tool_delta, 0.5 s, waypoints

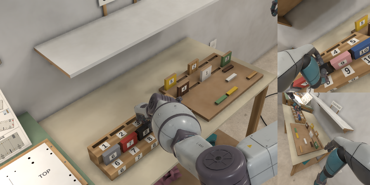R 740 743 1473, 0 100 0, -99 0 13, 119, tips 21 -14 152, 30 130 154, 6 130 155. L -30 974 926, -1 100 3, 68 3 -73, 6, tips 25 -38 133, 27 -73 135, 9 -56 79. Base. Camera 1824, -4 64 77, 100 7 0

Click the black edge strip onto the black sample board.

R500500500500500501500t500500500i500500500 L500501512500499500494t503475488i505523485m500500500 B501501500
